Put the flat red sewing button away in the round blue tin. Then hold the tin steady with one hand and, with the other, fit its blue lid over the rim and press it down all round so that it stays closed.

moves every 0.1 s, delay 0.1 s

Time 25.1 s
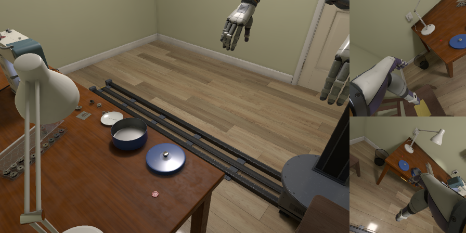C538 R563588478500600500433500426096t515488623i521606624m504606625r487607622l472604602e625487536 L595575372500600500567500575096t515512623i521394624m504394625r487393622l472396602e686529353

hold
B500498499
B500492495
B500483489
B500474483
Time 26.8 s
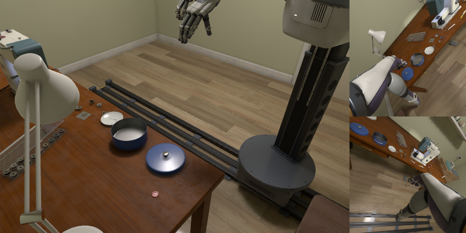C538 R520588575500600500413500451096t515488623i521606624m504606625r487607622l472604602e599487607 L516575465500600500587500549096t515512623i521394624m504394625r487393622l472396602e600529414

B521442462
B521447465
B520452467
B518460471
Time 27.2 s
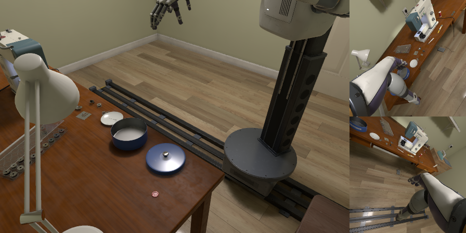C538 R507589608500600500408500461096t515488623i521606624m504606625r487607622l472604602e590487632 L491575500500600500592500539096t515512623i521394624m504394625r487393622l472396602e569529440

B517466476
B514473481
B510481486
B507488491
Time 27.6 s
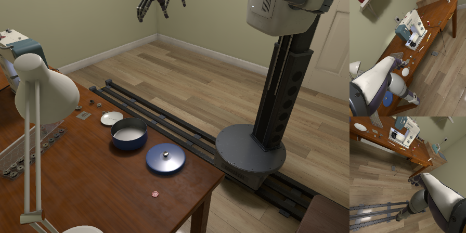C538 R501589628500600500405500468096t515488623i521606624m504606625r487607622l472604602e585487647 L477575520500600500595500532096t515512623i521394624m504394625r487393622l472396602e550529457

hold
hold
hold
R501500499 L501501499 B500499500
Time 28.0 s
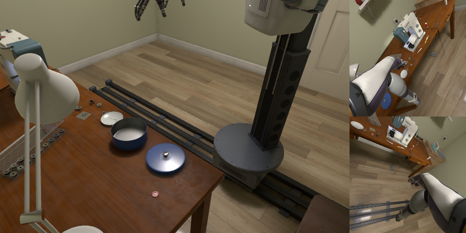C538 R501588630500600500405500469096t515488623i521606624m504606625r487607622l472604602e584487650 L476575523500600500595500531096t515512623i521394624m504394625r487393622l472396602e546529461

R499505501e500505500 L499505501e500504500
R499511502e500510500 L499510502e500509501
R499515501e501515500 L499514501e500515501
R500518499e501519500 L500518499e500519500
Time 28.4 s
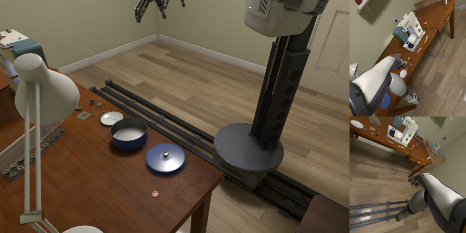C538 R501591630500600500405500469096t515488623i521606624m504606625r487607622l472604602e584489650 L476578523500600500595500531096t515512623i521394624m504394625r487393622l472396602e546530461

R501522499e500522500 L501523499e500523500
R500527500e497524501 L500527500e500525500
R500528500e497524501 L500527501e499525500
R499526500e498523501 L499526500e500524500
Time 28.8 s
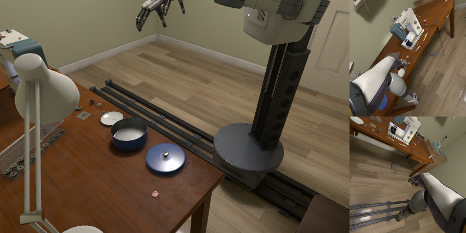C538 R501601630500600500405500469096t515488623i521606624m504606625r487607622l472604602e584497650 L476588523500600500595500531096t515512623i521394624m504394625r487393622l472396602e546539461

R500523500e499522500 L500523500e500522500
R500521500e500522500 L501522499e500522500
R500520500e501522500 L501521500e500522500
R500521500e501522500 L500521500e500522500
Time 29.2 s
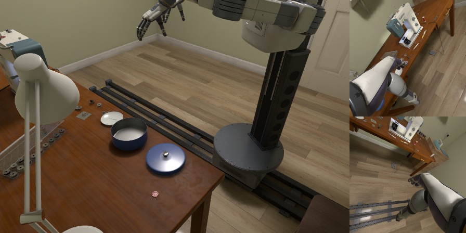C538 R501611630500600500405500469096t515488623i521606624m504606625r487607622l472604602e583507651 L476598523500600500595500531096t515512623i521394624m504394625r487393622l472396602e545549461

R500523500e500522500 L499522500e500522501
R500522500e500522500 L500522500e500522501
R500522500e500522500 L500522500e500522500
R500521500e501521499 L500521500e500522500
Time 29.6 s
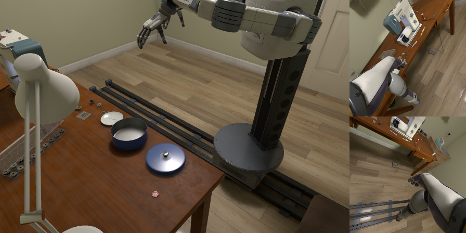C538 R501620630500600500405500469096t515488623i521606624m504606625r487607622l472604602e583516651 L476607523500600500595500531096t515512623i521394624m504394625r487393622l472396602e545558461

R500522500e500522499 L500522500e500522500
R500522500e500522500 L500522500e500522500
R500522500e500522501 L500523500e500522500
R500521500e501521500 L500521500e500522500
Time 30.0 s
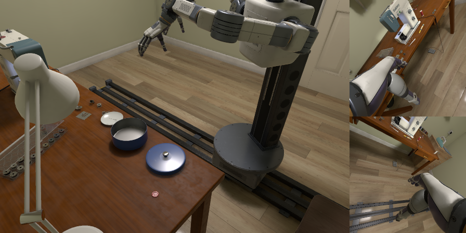C538 R501629630500600500405500469096t515488623i521606624m504606625r487607622l472604602e583525650 L476616523500600500595500531096t515512623i521394624m504394625r487393622l472396602e545567461

R500522500e500522500 L500522500e500522500
R500521500e500522500 L500521500e500522500
R500522500e500521500 L500522500e500521500
R500521500e500521500 L500521500e500521500
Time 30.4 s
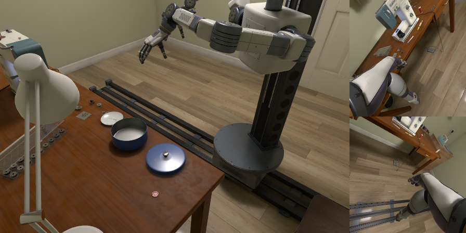C538 R501638630500600500405500469096t515488623i521606624m504606625r487607622l472604602e583534651 L476625523500600500595500531096t515512623i521394624m504394625r487393622l472396602e545576461

R500521500e500521500 L500521500e500521500
R500520500e501521500 L500520500e500521500
R500519500e502521499 L500519500e500520501
R500516500e504521499 L500516500e500519501
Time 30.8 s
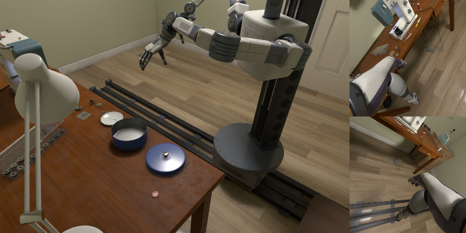C538 R501647630500600500405500469096t515488623i521606624m504606625r487607622l472604602e583543651 L476633523500600500595500531096t515512623i521394624m504394625r487393622l472396602e545585461

R500512500e504516499 L500512500e500515501
R500506500e502508499 L500507500e500508501
hold
R500501500
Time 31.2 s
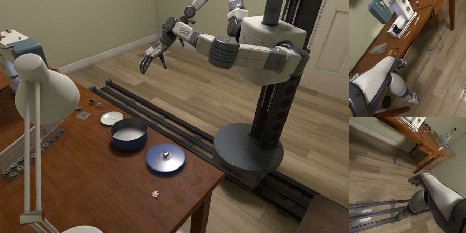C538 R501651630500600500405500469096t515488623i521606624m504606625r487607622l472604602e584549650 L476637523500600500595500531096t515512623i521394624m504394625r487393622l472396602e546591461

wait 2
L500500500
hold
Li499500500m500505500r500501500
Li497500500m500529496r500518501l500505503
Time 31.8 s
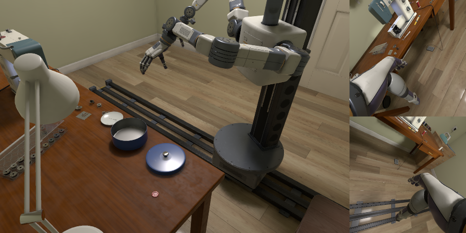C538 R501651630500600500405500469096t515488623i521606624m504606625r487607622l472604602e584549650 L476637523500600500595500531096t515512623i521394624m504394625r487393622l472396602e546591461

Li495500500m501554477r501547490l503533506
Li495500500m502553460r502563461l507560489
Lm502532455r502546449l507558460
Lm501511470r501519456l502531454
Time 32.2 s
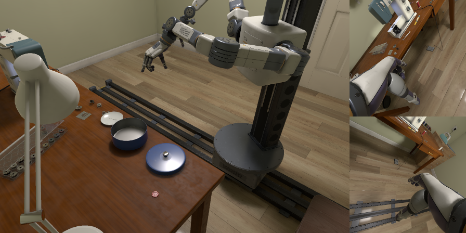C538 R501651630500600500405500469096t515488623i521606624m504606625r487607622l472604602e584549650 L476637523500600500595500531074t515512623i516395624m505451596r489452599l477444602e546591461

Lr501503479l501507471
Lm500501496r501500494l500499489
Lr501500498l501500496
Ll500499497
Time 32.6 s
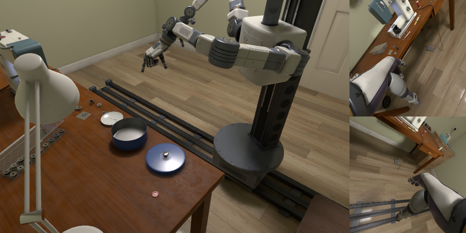C538 R501651630500600500405500469096t515488623i521606624m504606625r487607622l472604602e584549650 L476637523500600500595500531072t515512623i515395624m506456574r490460567l478462562e546591461

Ri501500500m501500500r500484501l500495502 Lr500500499l501500498
Ri502500500r500456492l502471507
Rm502500500r502437465l506442491
Ri502500500r503451448l507441464
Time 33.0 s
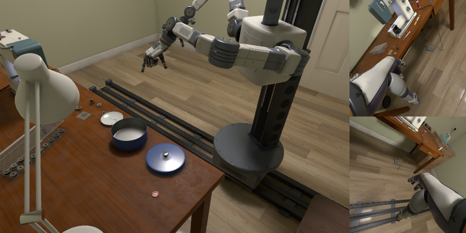C538 R501651630500600500405500469096t515488623i522605624m505606625r487576619l473587608e584549650 L476637523500600500595500531072t515512623i515395624m506456574r490460566l479461560e546591461

Rr502477457l505466455
Rl501492467
Rl500501486
Rr500500498
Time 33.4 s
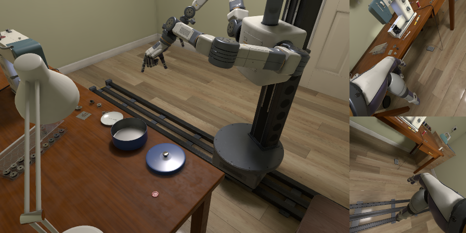C538 R501651630500600500405500469096t515488623i524605624m506606625r490539570l478539564e584549650 L476637523500600500595500531072t515512623i515395624m506456574r490460566l479461560e546591461

Rr500501496l501500497
hold
Rr500500498l500500499
Rr500500499
hold
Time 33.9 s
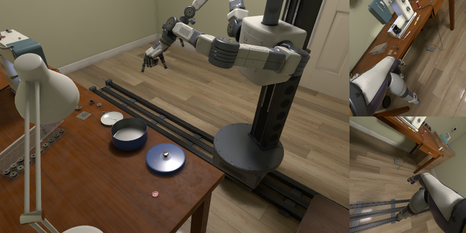C538 R501651630500600500405500469096t515488623i524605624m506606625r490540566l479539560e584549650 L476637523500600500595500531072t515512623i515395624m506456574r490460566l479461560e546591461

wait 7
R500500499499500500500 L500500498t500499501i500502501
R499499494497502500500 L501500490500499500500t500488501i500517499
R498498487493505500500 L502500478500498500500
R497496480490507500500 L502500465500496500500t500486501i500513496
R496495475487508500500 L503500457500495500500i501513483
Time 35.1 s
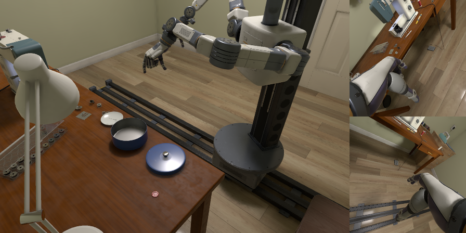C538 R500651628500600495404499472096t515488623i524605624m506606625r490540566l479539560e584550650 L476637519500600500595500533057t515504625i515409624m506456574r490460566l479461560e547591458

R495495471485510501500 L503500452500495500500t500496498i501512485
R495495470484511501500 L504500450500495500500t500494493i501510488
R495495469484510500500 L504500448500495500500t500490486i500502497
R495495467484510500500 L504500448500494500500t500490483i500504499
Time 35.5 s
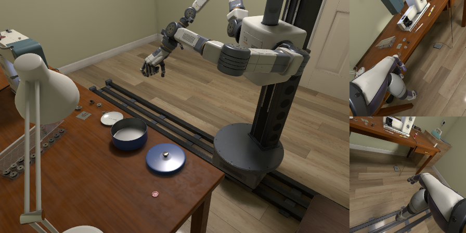C538 R498648616497597476401493486096t515488623i524605624m506606625r490540566l479539560e583551651 L477637500500600500592500539039t515494623i516424608m506456574r490460566l479461560e553591444

R495495465484510500500e491507505 L503500448500494499500t501490487
R495495463484511501500e490512509 L503500448500494499500t500497498i500501500
R495495462484511500500e489519515 L504500447500495500500t500500501i501504499m500500498r500500498l500499499
R495495464484511500500e487525519 L504500448499495500500t500497499i500501500m501500500r499500500l500499500
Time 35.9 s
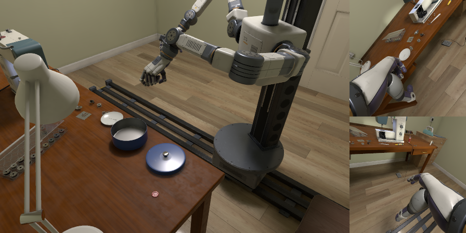C538 R496646601491589455400491502096t515488623i524605624m506606625r490540566l479539560e579554654 L478637479500600500588500547025t516482607i517427607m506456574r490460566l479461560e561592432

R495496465484510500500e485530520 L504501448499494500500t500499498i500500499m501500500r500500499
R495496466483511501500e482538522 L503500448500494500500t500498498i500499500m500500498r500500498l500500498
R495497466483511501500e480547524 L503500448500495500500t500500499m499500501r500500501l500501500
R495497467484510500500e476553522 L504500447500495500500t500498499i500502500m499500499r500500499l500500499
